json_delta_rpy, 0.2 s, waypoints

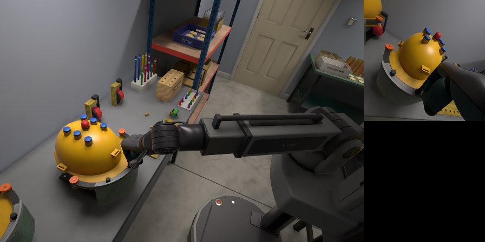R 624 304 203, 2 1 -100, 95 -32 2, 0, tips 21 45 80, 18 50 119, 6 36 87, -9 32 78, -20 32 71. Base. Camera 395 671 782, 18 -74 -65, -91 -37 18

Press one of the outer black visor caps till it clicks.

{"arm": {"position": {"x": 0.3, "y": 0.3, "z": 0.0}, "rotation": {"roll": -0.1, "pitch": 0.1, "yaw": -0.1}, "thumb": {"thumb_x": 0.0, "thumb_y": 0.2, "thumb_z": 0.3}, "index": {"index_x": -0.1, "index_y": -0.3, "index_z": 0.2}, "middle": {"middle_x": 0.1, "middle_y": 0.0, "middle_z": 0.1}, "ring": {"ring_x": 0.1, "ring_y": -0.1, "ring_z": 0.2}, "little": {"little_x": 0.6, "little_y": -0.2, "little_z": 0.7}}, "base": {"forward": -0.1, "left": -0.2, "turn_left": 0.0}}
